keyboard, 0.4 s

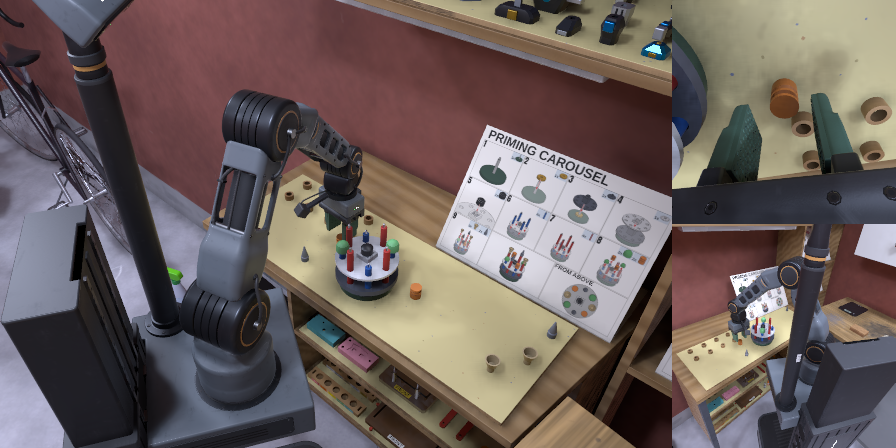R -2 859 1018, -1 100 0, -68 0 74, 42. Base. Camera 922, -1 64 77, 100 2 0

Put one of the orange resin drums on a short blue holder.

> f25
